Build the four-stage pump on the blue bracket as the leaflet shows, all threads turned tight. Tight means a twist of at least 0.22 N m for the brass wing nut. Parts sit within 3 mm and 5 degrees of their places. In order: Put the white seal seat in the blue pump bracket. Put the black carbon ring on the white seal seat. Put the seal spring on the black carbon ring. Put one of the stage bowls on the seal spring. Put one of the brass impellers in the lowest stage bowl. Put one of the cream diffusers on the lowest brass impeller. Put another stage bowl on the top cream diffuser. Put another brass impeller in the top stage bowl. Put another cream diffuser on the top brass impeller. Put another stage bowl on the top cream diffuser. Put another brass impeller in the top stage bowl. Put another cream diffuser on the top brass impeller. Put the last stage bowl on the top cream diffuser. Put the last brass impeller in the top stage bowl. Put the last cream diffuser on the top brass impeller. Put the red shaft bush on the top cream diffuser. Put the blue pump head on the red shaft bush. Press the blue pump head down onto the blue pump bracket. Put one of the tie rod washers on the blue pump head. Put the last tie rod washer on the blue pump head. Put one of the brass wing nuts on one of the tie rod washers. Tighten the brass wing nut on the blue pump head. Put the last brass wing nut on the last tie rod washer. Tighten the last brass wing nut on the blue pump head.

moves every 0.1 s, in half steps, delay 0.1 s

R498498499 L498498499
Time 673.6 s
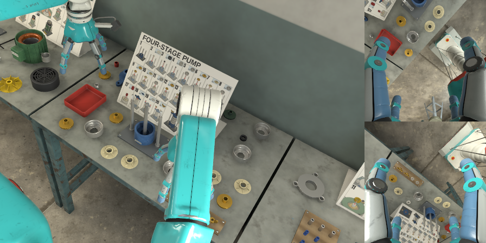C547 R522650356500600500421500561126t500427623i572500623m500572623r428500623e511622290 L453645444500600500580500440126t500573623i573500623m500427623r427500623e389616421

R498492499e523518506 L499490497e496500516
R499482497498500499500e549532518 L500476496e496500535
R501464496500500500500e541514515 L499462497e497496542
R499456497e517484506 L497458501e503494537
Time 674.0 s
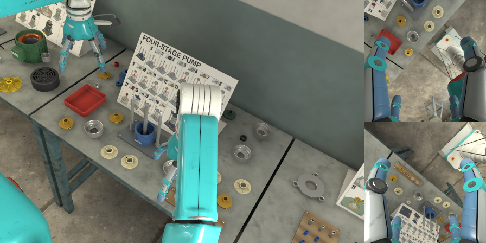C547 R522647356500600499421501561126t500427623i572500623m500572623r428500623e516625292 L453642444500600500580500440126t500573623i573500623m500427623r427500623e388616424

R496460499e504472501 L498464499e508498531
L498482499e508510524
Le506514513
L500500500
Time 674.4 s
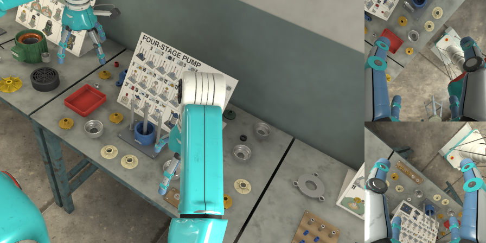C547 R522641356500600500420500561126t500427623i572500623m500572623r428500623e518622293 L453637444500600500580500440126t500573623i573500623m500427623r427500623e390616431

hold
hold
hold
B508500494
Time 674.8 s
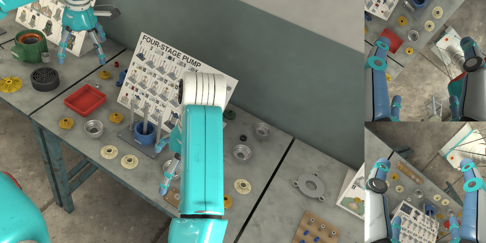C547 R522641356500600500420500561126t500427623i572500623m500572623r428500623e518622293 L453637444500600500580500440126t500573623i573500623m500427623r427500623e390617431

B522500484
B536499471
L510502508 B547499461
B552498457
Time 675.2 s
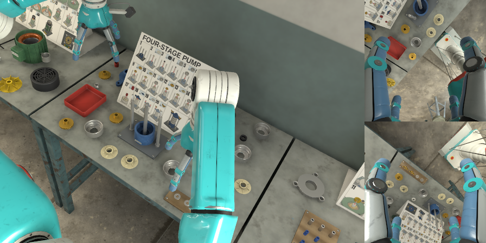C547 R532641358500600500425500566126t500427623i572500623m500572623r428500623e523622296 L469637451500600500576500435126t500573623i573500623m500427623r427500623e405617443

R499498497 L499498497 B550497460
B543496473
B530495488
R494494498 L494494498 B516494504
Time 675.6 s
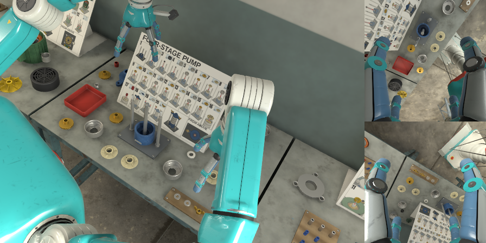C547 R543642357500600499433500574126t500427623i572500623m500572623r428500623e526622295 L491638456500600500568500426126t500573623i573500623m500427623r427500623e424617453

B513493520
B523494530
R505500504 L503502503 B537496547
R512504513 L510506512 B548497566
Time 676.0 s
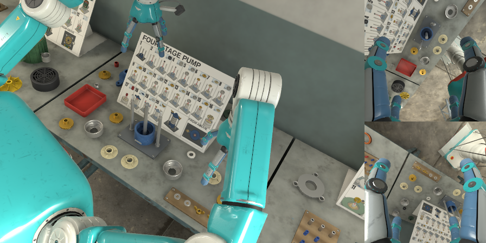C547 R550641367500600500431500572126t500427623i572500623m500572623r428500623e537622306 L495636464500600500570500428126t500573623i573500623m500427623r427500623e431617463

L501502513 B553498574
R496496499 B551500573
B544503558
B533504539
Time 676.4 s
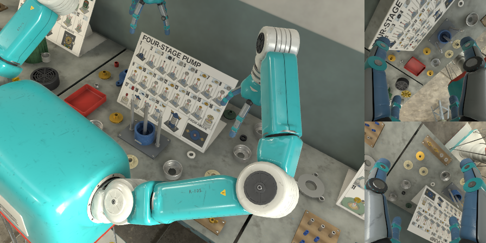C547 R564641405500600500419500559126t500427623i572500623m500572623r428500623e561622342 L493637491500600500581500442126t500573623i573500623m500427623r427500623e430617477

B518506516
R496496488 L498494489
hold
hold
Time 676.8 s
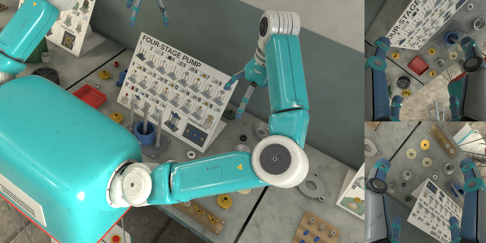C547 R566641411500600500417500556126t500427623i572500623m500572623r428500623e566622349 L492636495500600500583500445126t500573623i573500623m500427623r427500623e430617480

hold
hold
hold
hold
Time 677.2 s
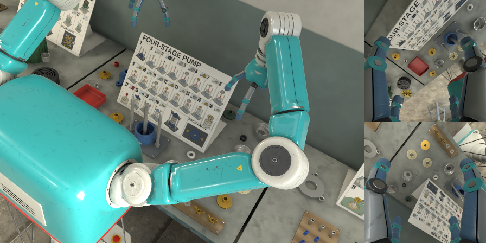C547 R567642412500600499418500557126t500427623i572500623m500572623r428500623e565622348 L493637496500600500583500444126t500573623i573500623m500427623r427500623e431617480

hold
hold
R491524507500506500500t500503500i497500500m500497500r503500500 L485520507500494500500t500497500i496500500m500503500r504500500 B500500500
R481550517500512500500t500512500i489500500m500489500r511500500 L468544512500488500500t500488500i488500500m500512500r512500500
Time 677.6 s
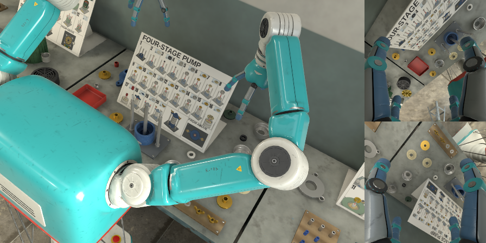C547 R567642412500600500418500557126t500428623i572500623m500572623r428500623e565622348 L493638496500600500583500444126t500573623i573500623m500427623r427500623e431617480

R475572527500518500500i488500500m500488500r512500500 L455566524498484499500t500488500i488500500m500512500r512500500
R476584532500522500500t500510499i489500499m500490499r511500499 L454580526496480500500t500490500i489500500m500511500r511500500
R476590530500524500500t500507499i490500499m500490499r510500499 L452584525496478500500t500493500i489500500m500511500r511500500
R474592529502524501500t500506500i489500500m500489500r511500500e508508514 L451584524497478501500t500495500i489500500m500511500r511500500
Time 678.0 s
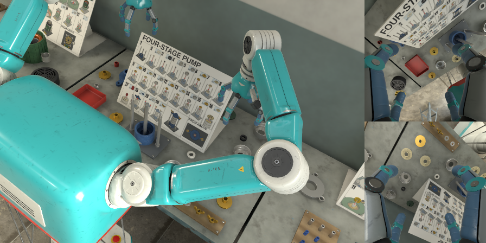C547 R562659418500600499427501568105t500441623i558500623m500559623r442500623e567625349 L484653501500600498590499456105t500559623i559500623m500441624r441500623e417620493

R472592530502524501500t500505500i488500500m500488500r512500500e506506517 L450586526497478501500t500495500i489500500m500511500r511500500
R472590530500524500500t500505500i488500500m500488500r512500500e507508526 L451586524497478501500t500495500i489500500m500511500r511500500
R474592531500524500500t500507500i488500500m500488500r512500500e509510533 L452586525497478501500t500493500i489500500m500511500r511500500
R474592531502524501500t500508500i488500500m500488500r512500500e509512540 L452584525497478501500t500492500i488500500m500511500r512500500
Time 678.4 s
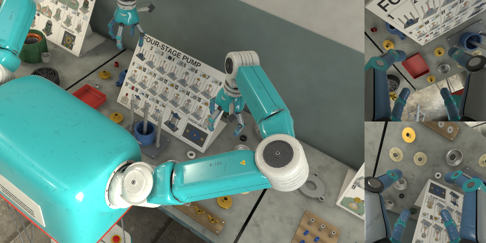C547 R556682426500600499442501581081t500449623i543500623m500543623r457500623e570628355 L473675507499600496596499473082t500551624i544500624m500456624r456500624e401628503

R474590531502522501500t500509500i488500500m500488500r512500500e508512543 L451584524497478501500t500491500i488500500m500512500r512500500
R474590531500522500500t500509500i493500500m500490500r507500500e507512551 L451584524497478501500t500491500i488500500m500512500r512500500e454530519
R474590531500524500500t500512500i495500500m500495500r505500500e506514558 L452586527497478503500t500489500i487500500m500513500r513500500e460528517
R474588531502524501500t500512500i496500500m500496500r504500500e504516559 L452584527497480503500t500488500i488500500m500513500r512500500
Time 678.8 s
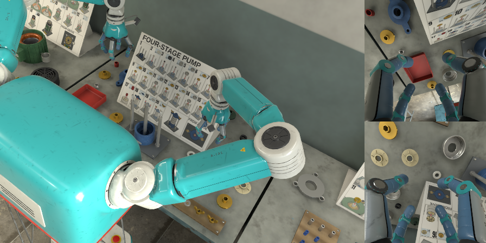C547 R551699432500600499455501589060t500459623i533500623m500532623r467500623e571629363 L463691512499600494599500487060t500541624i532500624m500468624r468500624e393633507

R476582525502522501500t500502500i495500499m500495499r505500499 L452586525497480501500t500487499i494500499m500506499r506500499
R477572521500518500500t500510497i481500494m500481494r519500494 L451584524497478501500t500487499i495500499m500505499r505500499
R480564520500516500500t500502499i497500499m500497499r503500499 L451584524497478501500t500496499i493500498m500507498r507500498
R484560520502516501500t500512497i488500496m500488496r512500496 L452584525499478502500t500490496i481500492m500519492r519500492
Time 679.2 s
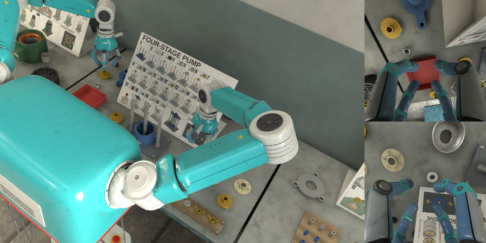C547 R545719438500600499470501595036t500471622i521500620m500520620r479500620e571635378 L452713519499600491600502505034t500525623i521500623m500478623r479500623e383642511

R487554517502514501500t500500502i509500503m500509503r491500503 L458580523499480504500t500497500i499500500m500501500r501500500
R489546513500512500500 L463570519499482504500t500490497i490500495m500510495r510500495
R490538509500508500500t500496502 L476556513499488502500t500502502i509500504m500491504r491500504e492522505
R492530505500506500500i504500501r496500501 L484542509500492500500t500501502e499514504
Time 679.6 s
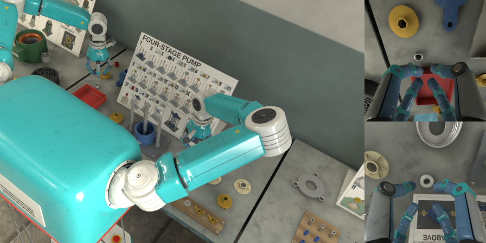C547 R543729441500600500478500598042t500472623i527500623m500527623r473500623e571639384 L445727523498599490598504517017t500518621i512500619m500488619r488500619e380648513

R497516501 L492522504
hold
hold
L499496497
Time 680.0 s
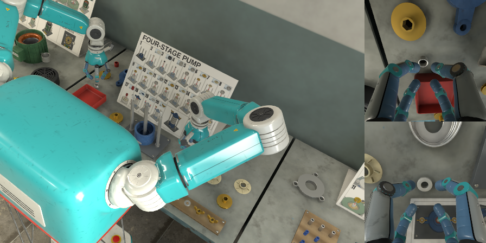C547 R543732442500600500480500598045t500471623i529500623m500529623r471500623e571641387 L443732524498599490598504520028t500521623i521500623m500479623r479500623e380650513

hold
hold
R498494499 L499494497
R499494497
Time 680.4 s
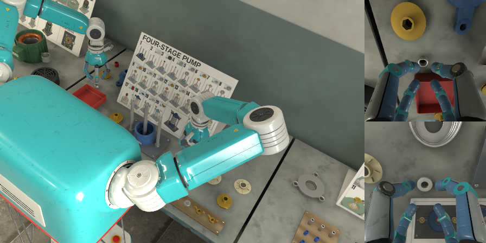C547 R543732442500600500480500598045t500471623i529500623m500529623r471500623e571641387 L443732523498599490598504520029t500521623i521500623m500479623r479500623e380650513

hold
L498496499
hold
R498496499
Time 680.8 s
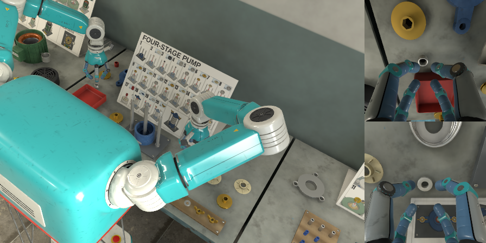C547 R543732442500600500480500598045t500471623i529500623m500529623r471500623e571641387 L443731523498599490598504520029t500521623i521500623m500479623r479500623e380650513

R498508499
R501528498e500510513
R501542496
R501540498
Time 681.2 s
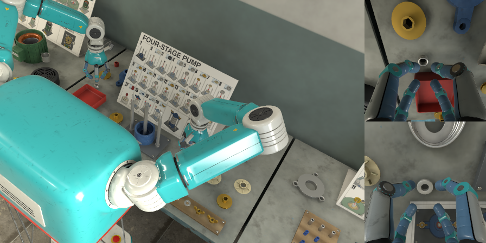C547 R543736442500600500480500598045t500471623i529500623m500529623r471500623e571642388 L443731523498599490598504520029t500521623i521500623m500479623r479500623e380649513

R501534498t500505500i495500500m500495500r505500500
R498522499
R498512499t500505500i495500500m500495500r505500500
R498504499t500505500i495500500m500495500r505500500
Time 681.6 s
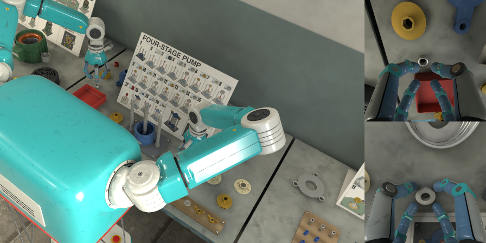C547 R543742442500600500480500598037t500475623i526500623m500525623r474500623e572646391 L443731523498599490598504520029t500521623i521500623m500479623r479500623e380649513

Rt500505500i495500500m500495500r505500500
R499500497t500504498i494500498m500494498r506500498
Rt500504498i494500498m500494498r506500498
Rm500493498r506500498
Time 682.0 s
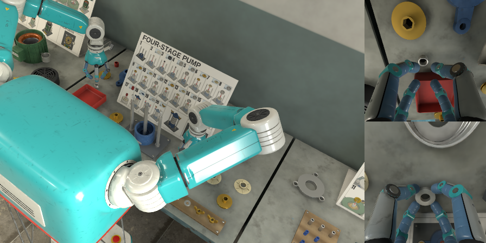C547 R543743442500600500480500598029t500479623i521500623m500522623r479500623e572646391 L443731523498599490598504520029t500521623i521500623m500479623r479500623e380649513

Rm500494498
R496484500
R490458509
R479432522
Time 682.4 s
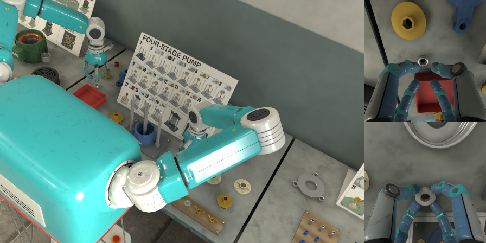C547 R542741442500600500480500598029t500479622i521500623m500521623r479500623e572646391 L443731523498599490598504520029t500521623i521500623m500479623r479500623e380649513

R468418535e476458514
R458414544e468456524
R454414551e466460528
R452416549
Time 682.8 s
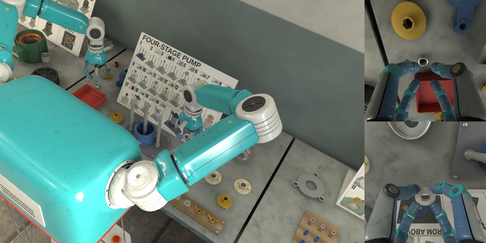C547 R535724450500600500480500598029t500479622i521500623m500521623r479500623e567638393 L443731523498599490598504520029t500521623i521500623m500479623r479500623e380650513

R451416546
R448418538
R443416528
R435420514e458458516
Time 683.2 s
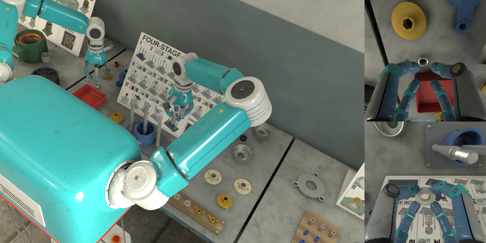C547 R525707460500600500480500598029t500479622i521500623m500521623r479500623e559631400 L443731523498599490598504520029t500521623i521500623m500479623r479500623e380650513

R425426502
R420438492
R421456482
R430472476
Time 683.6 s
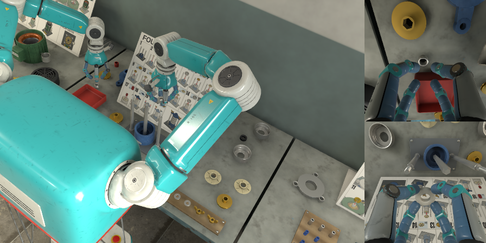C547 R509693460500600500480500598029t500479622i521500623m500521623r479500623e551623403 L443731523498599490598504520029t500521623i521500623m500479623r479500623e380649513

R444486479
R462494486
R483496494
hold
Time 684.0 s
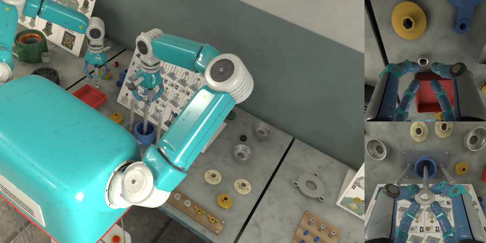C547 R498690457500600500480500598029t500479622i521500623m500521623r479500623e545619404 L443731523498599490598504520029t500521623i521500623m500479623r479500623e380649513

hold
R500512500e497500501
R502526501
R502522501
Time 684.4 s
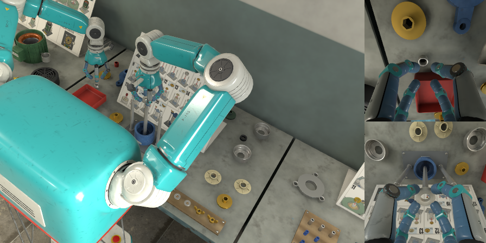C547 R499693457500600500480500598029t500479622i521500623m500521623r479500623e545620405 L443731523498599490598504520029t500521623i521500623m500479623r479500623e380650513

R500514500
R498512499
R499516497
R501534498
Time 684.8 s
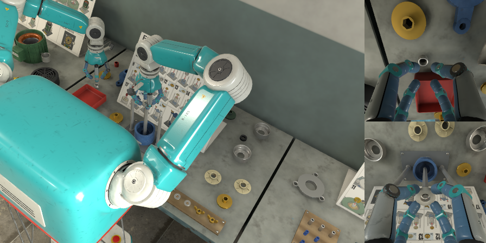C547 R499696457500600500480500598029t500479622i521500623m500521623r479500623e545621406 L443731523498599490598504520029t500521623i521500623m500479623r479500623e380650513

R498554499
R498566499
R499568497e498524523
R499554497
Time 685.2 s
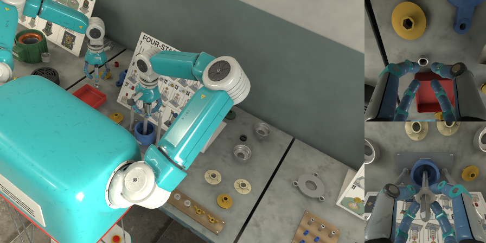C547 R499709457500600500480500598029t500479622i521500623m500521623r479500623e546625410 L443731523498599490598504520029t500521623i521500623m500479623r479500623e380650513

R499534497
R500516500
hold
hold
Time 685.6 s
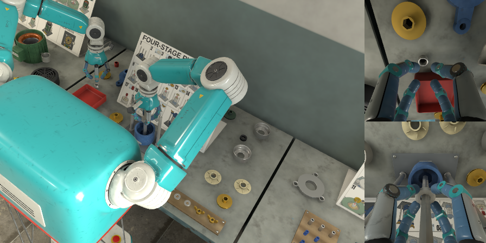C547 R499716457500600500480500598029t500479622i521500623m500521623r479500623e545629413 L443731523498599490598504520029t500521623i521500623m500479623r479500623e380650513

hold
R499498497t500501500i497500499m500497499r502500499
Rt500499500i499500500m500499500r501500500
Rt500499500i502500500m500502500r498500500
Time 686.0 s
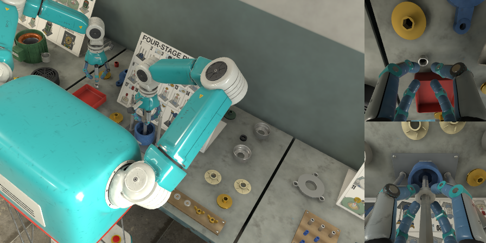C547 R499716457500600500480500598030t500479623i521500623m500521623r479500623e545629413 L443731523498599490598504520029t500521623i521500623m500479623r479500623e380650513

Rt500497500i503500500m500503500r497500500
Rt500496500i504500500m500504500r496500500
Rt500496500i505500500m500504500r496500500
Rt500497500m500504500r496500500
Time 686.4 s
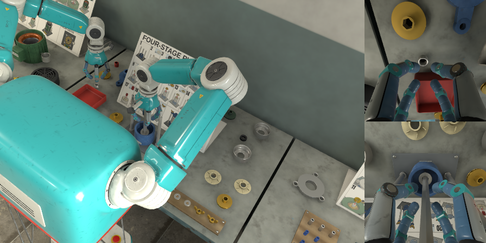C547 R499716457500600500480500598036t500475623i524500623m500525623r476500623e545629413 L443731523498599490598504520029t500521623i521500623m500479623r479500623e380650513

hold
Rt500499500
R498488499
R498462499
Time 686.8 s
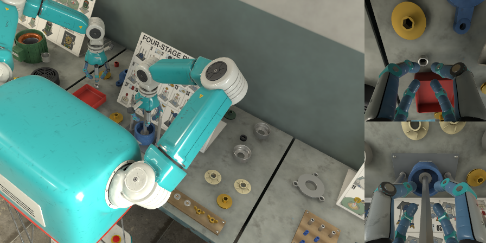C547 R499715457500600500480500598041t500473623i527500623m500528623r472500623e545629413 L443731523498599490598504520029t500521623i521500623m500479623r479500623e380650513

R499430497
R501406496500502500500e500460466
R514400497500504500500e502458460
R542414496500510500500
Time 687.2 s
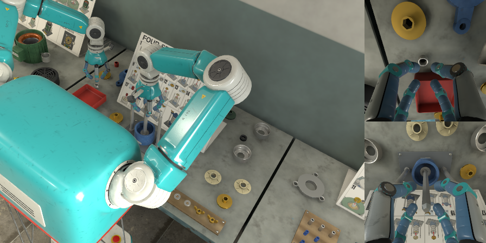C547 R499700457500600500481500598042t500473623i527500623m500528623r472500623e545623408 L443731523498599490598504520029t500521623i521500623m500479623r479500623e380650513

R572440495500516500500
R595470492500518500500
R602494489500518500500
R604512485499518497500e545516453
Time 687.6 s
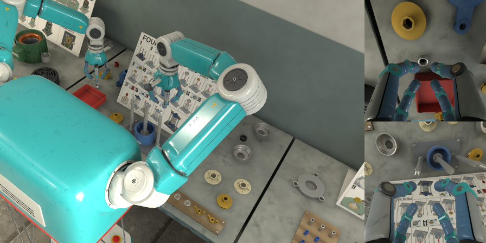C547 R515690456499600500492500600042t500473623i527500623m500528623r472500623e552620398 L443731523498599490598504520029t500521623i521500623m500479623r479500623e380649513

R604522483501518498500e540518455
R602528482500518500500e540522455
R602528482500518500500
R602528482500518500500
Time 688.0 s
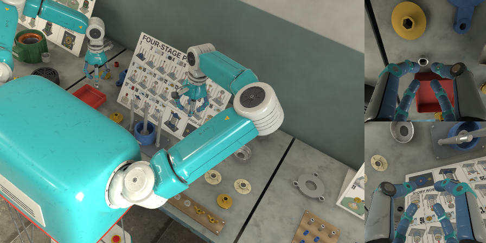C547 R541696452499600500507500600042t500473623i527500623m500528623r472500623e564626385 L443731523498599490598504520029t500521623i521500623m500479623r479500623e380650513

R601526482501518498500
R601528480501518498500
R602528482501520498500e520522473
R602532489500518500500e516522487
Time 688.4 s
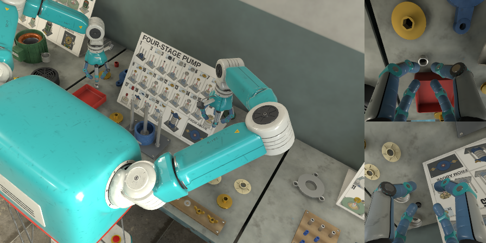C547 R560702448500600500519500598042t500473623i527500623m500528623r472500623e569631379 L443731523498599490598504520029t500521623i521500623m500479623r479500623e380650513

R595536503500518500500
R583548524500518500500
R573556544501518498500
R565560556501518498500
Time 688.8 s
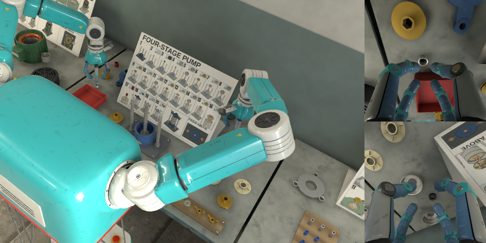C547 R580711451499600500532500595042t500473623i527500623m500528623r472500623e572637380 L443731523498599490598504520029t500521623i521500623m500479623r479500623e380650513

R559560560501518498500
R552560555501516498500
R543554546501514498500
R531546533503510499500
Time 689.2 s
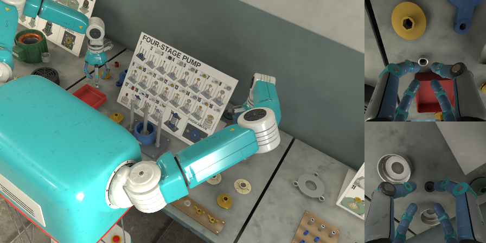C547 R592725463500600500544500590042t500473623i527500623m500528623r472500623e571650395 L443731523498599490598504520029t500521623i521500623m500479623r479500623e380650513

R518534521503506499500e488534534
R507516509
R501502503500502500500
hold
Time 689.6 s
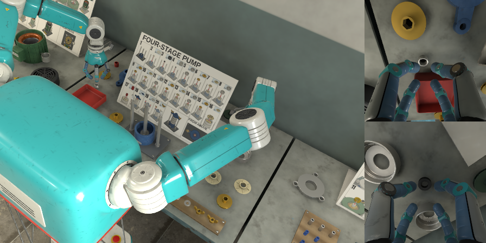C547 R596731467500600500548500588042t500473623i527500623m500528623r472500623e568658402 L443731523498599490598504520029t500521623i521500623m500479623r479500623e379650513

hold
R497518497
R498540495
R500546496
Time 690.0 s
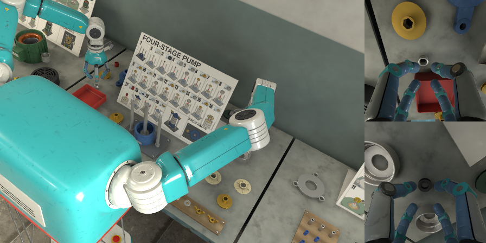C547 R596736467500600500548500588042t500473623i527500623m500528623r472500623e569661403 L443731523498599490598504520029t500521623i521500623m500479623r479500623e379650513

R501536498t500503500i496500500m500496500r504500500
R498524499t500509500i495500500m500490500r510500500
R499516497t500504500i495500500m500495500r505500500
R499506497t500504500i495500500m500495500r505500500
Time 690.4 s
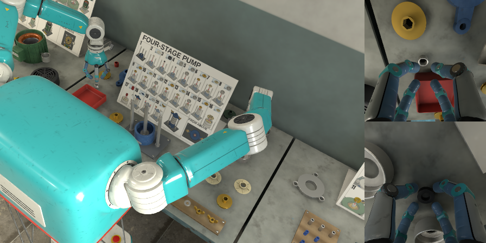C547 R596742466500600500548500588030t500479623i524500623m500522623r478500623e569665403 L443731523498599490598504520029t500521623i521500623m500479623r479500623e379650513

R498502499t500503500i495500500m500496500r504500500
Rt500501500i499500500m500498500r501500500
Rt500504498i494500497m500493497r507500497
Rt500504498i494500497m500493497
